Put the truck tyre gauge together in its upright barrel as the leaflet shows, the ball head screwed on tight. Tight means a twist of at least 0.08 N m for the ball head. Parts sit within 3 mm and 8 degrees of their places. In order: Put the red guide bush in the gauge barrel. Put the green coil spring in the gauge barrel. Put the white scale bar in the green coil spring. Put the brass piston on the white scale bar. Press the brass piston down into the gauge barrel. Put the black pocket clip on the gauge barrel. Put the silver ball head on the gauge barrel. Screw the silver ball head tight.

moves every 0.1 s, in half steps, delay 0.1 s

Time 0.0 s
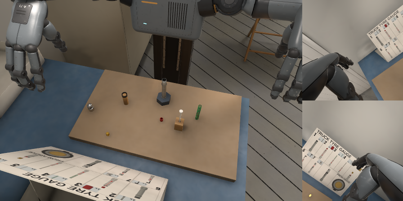C555 R440591335500600500473500404096t517487622i529606624m506607625r482607621e398589418 L564591326500600499527501596096t517513622i529394623m506393625r482393621e627600393

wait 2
Lr501511501
Lr504542495
Lr505563468
Lr504553450
Lr501526456
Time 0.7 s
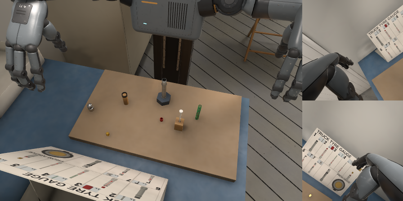C555 R440591335500600500473500404096t517487622i529606624m506607625r482607621e398589418 L564591326500600499527501596096t517513622i529394623m506393625r486435615e627600393

hold
Lr500501493
Lr500500495
Lr500499496
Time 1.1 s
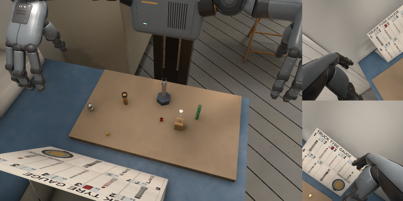C555 R440591335500600500473500404096t517487622i529606624m506607625r482607621e398589418 L564591326500600499527501596096t517513622i529394623m506393625r487461571e627600393

Rr501490501
Rr504458495
Rr505437468
Rr504447448
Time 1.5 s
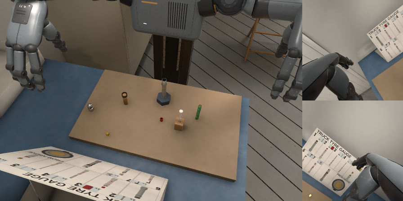C555 R440591335500600500473500404096t517487622i529606624m506607625r483592622e398589418 L564591326500600499527501596096t517513622i529394623m506393625r487460567e627600393

Rr501475453
hold
Rr500500492
Rr500500497 Lm500501500
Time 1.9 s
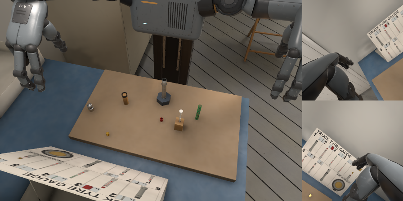C555 R440591335500600500473500404096t517487622i529606624m506607625r487540570e398589418 L564591326500600499527501596096t517513622i529394623m506393625r487460567e627600393

R507508502500496500500t500506502i499494501m500494500 L498504501500510500500t500494502i499506501m500506500
R516518505500490500500t500511502i499489501m500488500 L496512505500526500500t500489502i499511501m500512500
R532536506500488500500t500512502i499489501m500488500 L493526510500534500500t500488502i499511501m500512500
R547554510500488500500t500512500i499488500m500488500 L486538515500538500500t500488500i499512500m500512500
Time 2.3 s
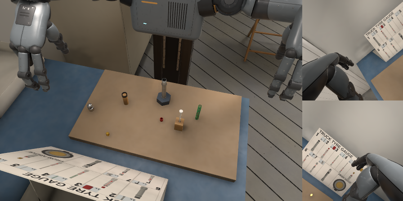C555 R442593336500600500476500403092t517492623i528600625m506601625r487540567e398591418 L563592327500600499536501593092t517508623i528400625m506399625r487460567e627603392

R558566512500486500500t500510500i499488500m500488500 L483548517500538500500t500490499i499512500m500512500
R562570514500486500500t500509500i499489500m500488500 L479556523500538500500t500491499i499511500m500512500
R563572515499486498500t500511500i499489500m500488500 L478560524501538502500t500489500i499511500m500512500
R563574515499486498500t500510500i499489500m500488500 L478562524501538502500t500487500i499512500m500512500
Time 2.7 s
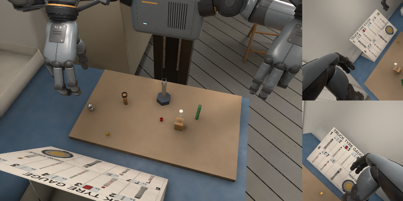C555 R454606338500600500486500401063t517506624i527585625m506586625r487540567e397596417 L560602331500600499561501579063t517494623i527415625m506414625r487460567e626616391

R563574515500486500500t500509500i500495500m500493500 L476562525500536500500t500488500i500505500m500505500
R563574515500486500500t500508500i499495500m500495500 L476562525500536500500i500505500m500505500
R563574515500486500500t500500499 L478562524500538500500t500498500i500503500m500503500
R563574515499486498500t500504499i499494499m500496499r500500497 L478562524500538500500t500502500i500501500m500501500
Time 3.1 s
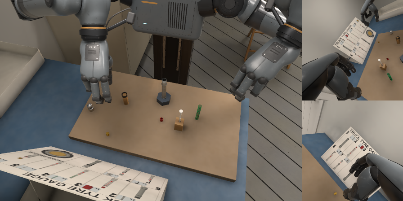C555 R468623342500600499497499400042t517517624i526576625m506575625r487540567e398602415 L555616336499600499581501559040t517481623i526424625m506424625r487460567e625629393

R563574515499486498500i500498500m500498500r500500501 L478562524500538500500t500497500i500503500m500502500r500500498
R561574515500486500500i500499500m500499500r500500501 L478562524501538502500t500498500i500501500m500501500r500500499
R561574515500486500500t500506500i500498500m500498500r500500498e522538476 L476562525501538502500t500497500i500503500m500502500
R561574515500486500500t500500501i500500499m500499500r500501500e521542477 L478562524500536500500t499500500i500499500m500501500r500500501
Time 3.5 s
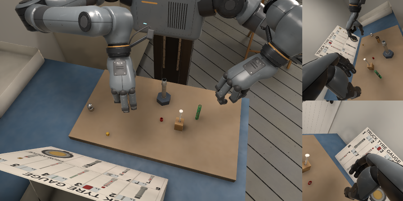C555 R482639345500600499507499400036t517520623i526572625m506572624r487540567e401609410 L550629341499600499594502533035t517479623i526428625m506427625r487460566e623639396

R561574515499490498500i500501500m500501500r500500501 L479560523500536500500i500499500
R561574515499494498500t500498500r500500502 L479554523500538500500m500499500
R555568514500496500500m500501500 L484546519500534500500
R547562513 L486538515500530500500
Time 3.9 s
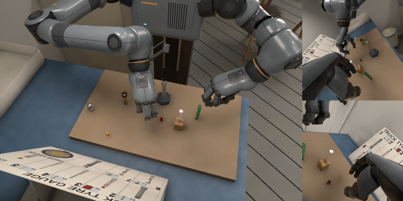C555 R495655348500600498515498401036t517521624i526572625m506573624r487540567e407618404 L545642346498600499600502506035t516479623i526427625m506428625r487460567e621645397

R534548510 L488528511500520500500
R522532506 L492520509500508500500
R512518503 L496512505
hold
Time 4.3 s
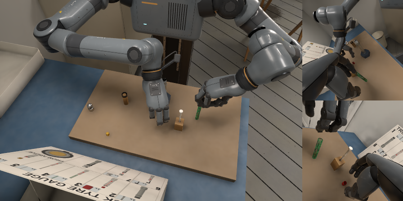C555 R503666350500600499516499401036t517521623i526573625m506573624r487540567e412622401 L542649349498600500600502490036t516479623i526427625m506427625r487460567e620647398

hold
hold
hold
R498512501t500503500i500497500m500497500 L482494506
R501524502t500505500i500495500m500495500 L464490512
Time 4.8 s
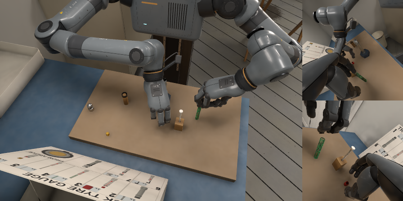C555 R504667350500600498516498401036t517521623i526573625m506573624r487540567e413623401 L542650349498600499600502490036t516479623i526427625m506427625r487460567e620648398

R501526502 L463498510t501500500
R498520501t500504500i500495500m500495500 L472508506
R501512502t500503500i500495500m500495500 L486508505
R501506502t500503500i500495500m500495500
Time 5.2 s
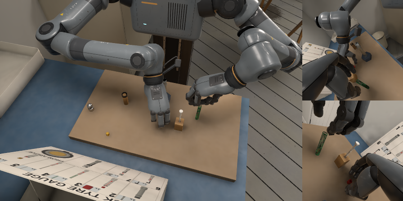C555 R504672350500600499516499401026t517525623i525568625m506568624r487540567e413625401 L535650351499600500600501491036t517479624i526427625m506427625r487460567e618647395

Rt500503500i500495500m500495500
Rt500504500i500495500m500495500
Rt500504500i500495500m500495500
Rt500504500i499495500m500495500
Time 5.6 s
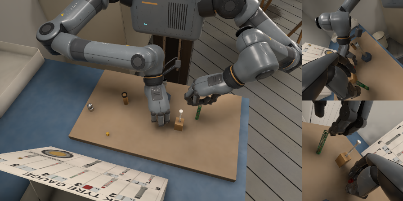C555 R504673350500600498516498401016t517529623i525562625m506561625r487540567e413625401 L535650351498600499600502491036t517479624i526427625m506427625r487460567e618647395

Rt500504500i499494500m500495500 L500500500
Rt500504500i499494500m500495500
Rt500504500i499494500m500495500
R500496500500498500500t500501499i500498499m500499499
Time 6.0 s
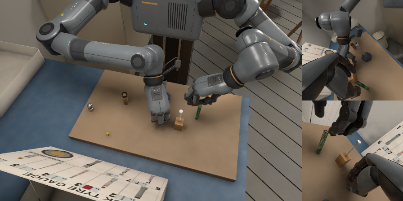C555 R504672350500600498516498401006t517533624i524555625m506556625r487540567e413625401 L535650351498600499600502491036t517479624i526427625m506427625r487460567e618647395

R500482500500494500500t500505498i500497498m500499498r500500498e495498504
R501462502500488500500t500507498m500499498r500500497e492486503
R500434507500484500500t501508498m500498499e491472502
R501412514500480500500r500500497e487464502
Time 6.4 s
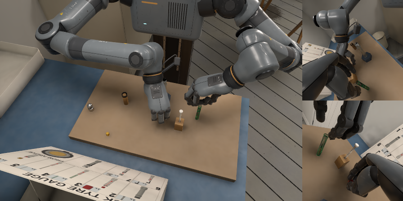C555 R504668350500600498521498402004t517534623i524554624m506555624r487540565e412624401 L535650351498600500600502491036t517479624i526427625m506427625r487460567e618647395

R503404528500478500500t501505499i500497499m500497499r500500497
R506402538500478500500
R509414556502478499500r500500497
R508428568502480499500
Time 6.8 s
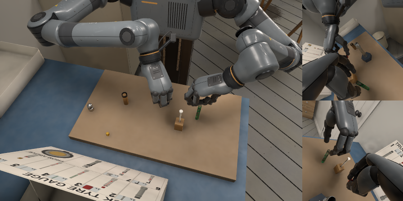C555 R504648356501600498536498407003t517535623i524554624m506555624r487540562e409615402 L535650351498600500600502491036t517479624i526427625m506427625r487460567e618647396

R508456568500482500500
R507484560501486502500r500501498
R504508539
R503520520502498499500
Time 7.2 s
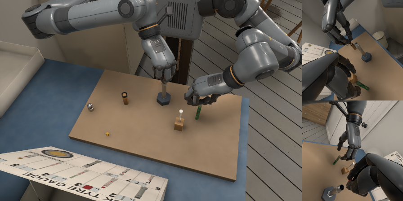C555 R506638370501600498548498412003t517535623i524554624m506555624r487541559e407610404 L535650351498600499600502491036t517479624i526427625m506427625r487460567e618647396

R502516509
hold
hold
hold
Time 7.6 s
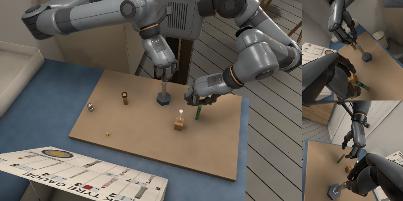C555 R506641373501600498549498413003t517535623i524554624m506555624r487541558e406612405 L535650351498600499600502491036t517479624i526427625m506427625r487460567e618647396

R499504498
R499506498
R500506500
R500506500
R500506500
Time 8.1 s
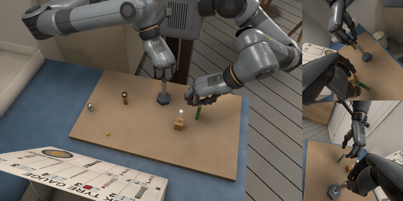C555 R506642373501600499549498413003t517535623i524554624m506555624r487541558e406612405 L535650351498600499600502491036t517479624i526427625m506427625r487460567e618647396

R500506500
hold
R500502500
hold
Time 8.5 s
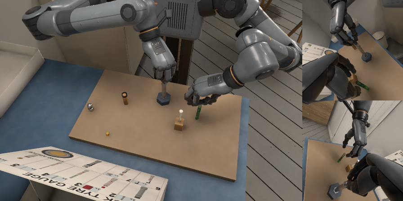C555 R506643373501600499549498413003t517535623i524554624m506555624r487541558e406613405 L535650351498600499600502491036t517479624i526427625m506427625r487460567e618647396

hold
hold
Rt500503499i500499500m500499500 L500520500t500495500i499506500m500505500
Rt500501500i500499500m500499500 L497542500
Rt500499500i500501500m500501500 L497552500i499506500m500505500
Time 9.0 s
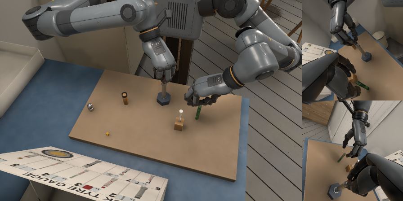C555 R506643373501600499549498413004t517535623i524554625m506555624r487541558e406613405 L535651351498600499600502491034t517479624i526428625m506428625r487460567e618648396

Rt500498500i500502500m500502500 L500550500t500496500i499506500m500505500
Rt500498500i500503500m500503500 L500542500t500496500i499506500m500505500
Rt500497500i500503500m500503500 L500532500i499506500m500505500
Rt500492500i501511500m500510500r500499503 L500520500t500496500i499506500m500505500
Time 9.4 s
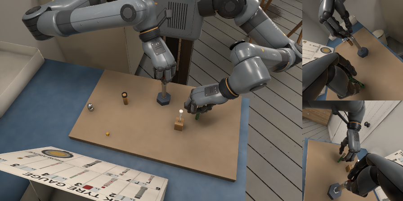C555 R506643373501600499549498413008t517532624i524556625m506557625r487541558e406613405 L535662351498600500600502490021t517473624i525436625m506434625r487460567e619651401

Ri501511500m500510500r500499505 L500510500t500496500i499506500m500505500
Rt500495500r500499506 L500504500t500496500i499507500m500505500
Rr500500505 Lt499496500i499507499m500505500
Lt499496500m500505500
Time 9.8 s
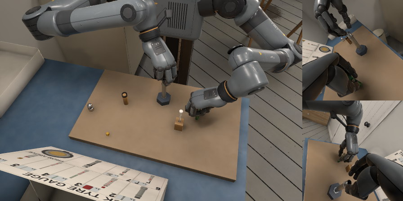C555 R506643373501600499549498413025t517525624i525567625m506567624r487540563e406613405 L535665351498600499600502490010t517468624i524443625m506440625r487460567e619651402

Rm500501500r500500502 Lt500495500i500502499m500505500
Lt500499500m500506500
Rr500500501 Lt501496499i500503499m500502499r500500499
Lt501495498i500504499m500501498r500500497
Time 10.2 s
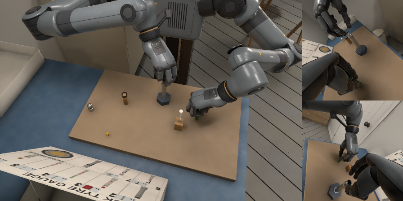C555 R506643373501600499549498413027t517525624i525568625m506568625r487540566e406613405 L535665351498600499600502490004t517466624i524446625m506445626r487460567e619651402

Lt500495498
Lr500500497
Lr500500497
R500498500t500498500i500503500m500503500 L500496500
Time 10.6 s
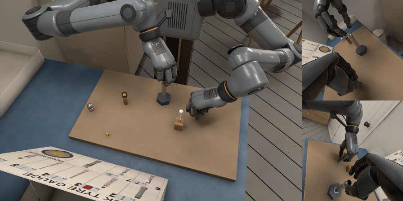C555 R506643373501600499549498413027t517525624i525568625m506568625r487540567e406613405 L535665351498600499600502490003t517465623i524447625m506444625r487460564e619651402

R496492498500502500500t500496500i500505500m500504500 L500480500
R490486493500504500500m500504500e495502504 L498462501m500502499r500499498
R470496480500508500500 L497440502500504500500
R448514463500510500500 L492424506500506500500
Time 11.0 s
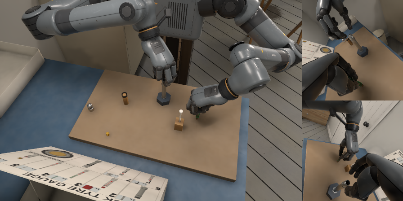C555 R505642372501600498548498412034t517522624i526572625m506572625r487540567e406613405 L535661351498600499600502490003t517465623i524448625m506444624r487459561e619650400

R432528451500512500500 L475418516500508500500
R423534445500514500500 L457422529502510499500t501495499
R421538444500512500500 L444432541503510500500t501496499
R420540442498512501500 L436440547501512502500i500502499
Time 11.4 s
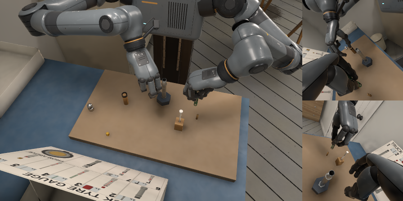C555 R492647362501600499539498408036t517521624i526573625m506573625r487540567e398615414 L529644355498600499599501485002t517465623i524448625m506444624r487459560e616644390

R421542444498512501500 L429450552500512500500i500503499
R424542444500512500500 L427462553500510500500t500495499m500503499
R424544444500514500500 L434476549501510502500r500499499
R425544446498512501500 L444490541501508502500
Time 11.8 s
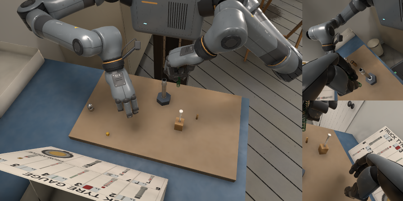C555 R475656350501600499531499405036t517521624i526573625m506573625r487540567e393617423 L515633366499600500597501476002t517465623i524448625m506445624r487459560e607638376

R432542451498508501500 L463506527r500499498
R443538460 L481514514
R461530471 L492512506m500502499
R477522482 L498504501500500503500t500496499i500502499r500501501
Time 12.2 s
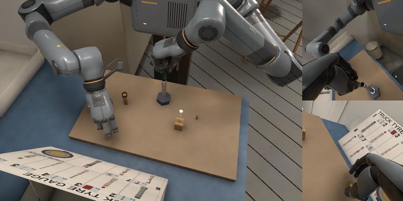C555 R460665339500600498525498403036t517521624i526573625m506573625r487540567e392620427 L506633372499600500596501473002t517465623i524448625m506445624r487457558e601637371

R490512493 Le497510502
Lr500501502
hold
hold
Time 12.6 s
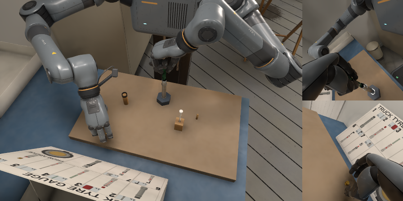C555 R457668336500600498525498403036t517521624i526573625m506573625r487540567e392621428 L506634373498600500596502473002t516465623i524448624m506445625r487458559e601639372

hold
L501500502500512500500
L504500502500524500500
L503502500500528500500
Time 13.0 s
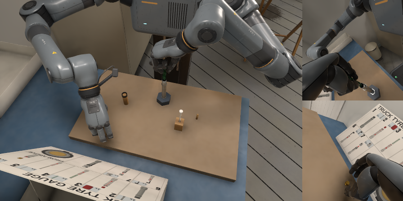C555 R457668336500600498525498403036t517521624i526573625m506573625r487540567e391621428 L506634373498600500594502467002t516465623i524448624m506445625r487459560e600639371

L503502500500526500500
L501502502500516500500
L500502500
L500502500
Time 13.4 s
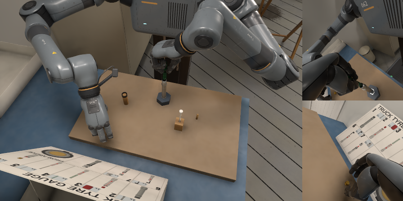C555 R457668336500600498525498403036t517521624i526573625m506573625r487540567e391621428 L506634373498600500588502453002t516465623i524448624m506445625r487459560e598639370

L500504500
L500504500
L500504500
L500504500
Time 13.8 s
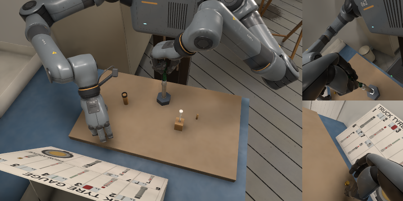C555 R457668336500600498525498403036t517521624i526573625m506573625r487540567e391621428 L506635373498600500588502453002t516465623i524448624m506445625r487459560e598640370

L500504500
hold
hold
hold
L500504503498500497500
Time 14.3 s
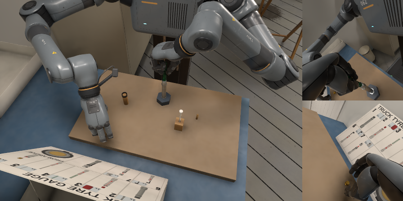C555 R457668336500600498525498403036t517521624i526573625m506573625r487540567e391621428 L506636373498600500588502453002t516465623i524448624m506445625r487459560e598640371

L499510506496500495500
L500514503496500498500
L500518500
L500522500
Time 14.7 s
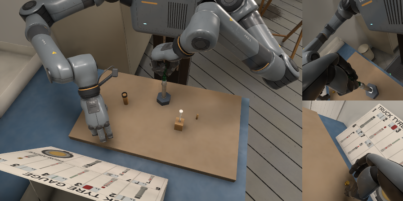C555 R457668336500600498525498403036t517521624i526573625m506573625r487540567e391621428 L506638373500600498588499453002t516465623i524448624m506445624r487459560e598640371

L500524500
L500520500
L501514502
L500508500
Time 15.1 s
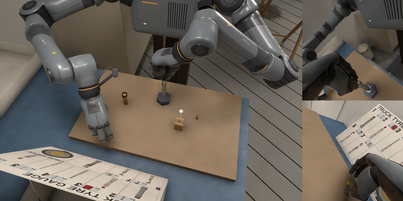C555 R457668336500600498525498403036t517521624i526573625m506573625r487540567e391621428 L506643373500600498588499453002t516465623i524448624m506445624r487459560e600642373

L500504500
L500502500
hold
hold
L500500500500498500500t501497499m500501499
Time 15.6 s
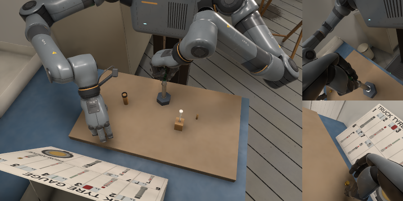C555 R457668336500600498525498403036t517521624i526573625m506573625r487540567e391621428 L506644373500600498588499453002t516465623i524448624m506445624r487459560e600643374

Lt500499500i500501500m500501500
L500500500500498500500t500501500i500499500m500499500
L501498502t500501500i500499500m500499500
L501496502t500502500i500498500m500498500
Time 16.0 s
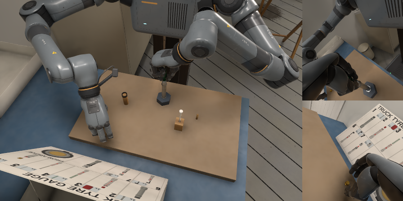C555 R457668336500600498525498403036t517521624i526573625m506573625r487540567e391621428 L506644373500600498589499455004t516466624i524447625m506444625r487459560e600643374

L500492500t500502500i500497500m500497500
L500484497500496500500t500506500i501492500m500493500r500500501
L503480490502490499500t500510500i501486500m500489500r500501504
L514484468503482500500t500512500i502484500m500487500r500501505
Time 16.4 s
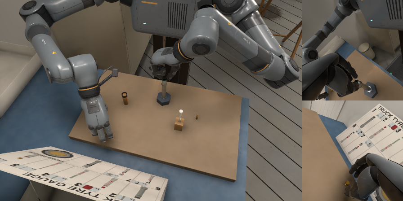C555 R457668336500600498525498403036t517521624i526573625m506573625r487540567e391621428 L506641373500600498590499457013t516470624i525442625m506439625r487459561e600642373

L525492442501474502500t500508500r500501505
L535504420501470502500
L539512407501470502500t500501500
L536516411501472502500r500500501
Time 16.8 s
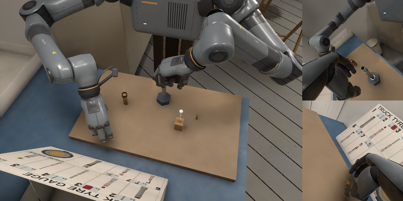C555 R457668336500600498525498403036t517521624i526573625m506573625r487540567e391621428 L512640359499600500597501475035t516479624i526428625m506428625r487460566e605640375

L530518426500474500500
L521518447500484500500
L512518469
L507512485
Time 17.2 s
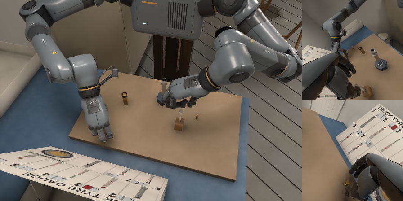C555 R457668336500600498525498403036t517521624i526573625m506573625r487540567e391621428 L518644344498600501599502490036t516480624i526428625m506428625r487460567e608641379

hold
hold
hold
hold
L500510500t501496500i500502500m500503500
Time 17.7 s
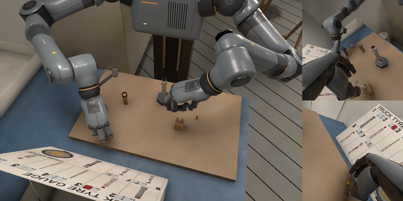C555 R457668336500600498525498403036t517521624i526573625m506573625r487540567e391621428 L518645343498600500599502490036t516480624i526428625m506428625r487460567e608641379

L500520500t501494500i500505500m500505500
L498522501m500505500
L500518500t500495500i500505500m500505500
L500512500t500496500i500505500m500505500
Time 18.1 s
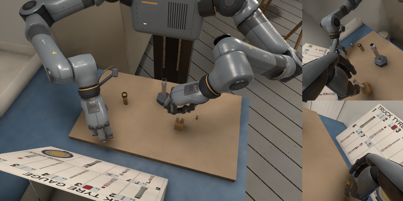C555 R457668336500600498525498403036t517521624i526573625m506573625r487540567e391621428 L518649343498600500599502489026t517474624i525432625m506432625r487460567e609642380

L500506500t500496500i500505500m500505500
Lt500496500i500505500m500505500
Lt500496500i500505500m500505500
Lt500495500i500505500m500505500
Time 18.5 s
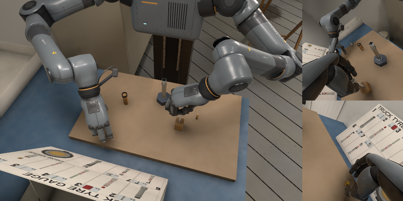C555 R457668336500600498525498403036t517521624i526573625m506573625r487540567e391621428 L518650343498600500599502489015t517470624i525438625m506438625r487460567e609643381

Lt500495500i500505500m500505500
Lt500495500i500505500m500505500
Lt500495500i500505500m500505500
Lt499500500i499506500m500503500
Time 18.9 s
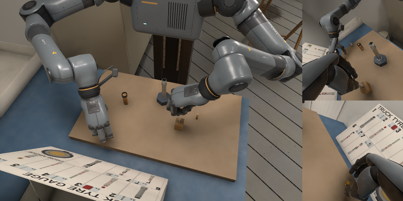C555 R457668336500600498525498403036t517521624i526573625m506573625r487540567e391621428 L518650343498600500599502489005t517465624i524443625m506444625r487460567e609643381

L500498500t500496499i500502499m500502499
L500482500t501492497i500502498m500503498r500500498
L500462500t501490497r500500497
L500442500i500503499m500504498
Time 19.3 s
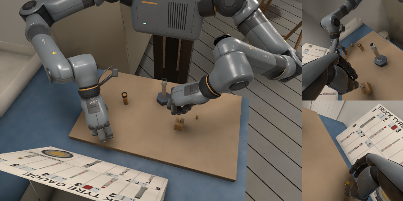C555 R457668336500600498525498403036t517521624i526573625m506573625r487540567e391621428 L518647343498600500599502489003t517464624i524444624m506445625r487460566e609642380

L498430504498502501500i500505499r500500497
L493428518500512500500r500500497
L485432533500522500500
L476434552500526500500r500500497
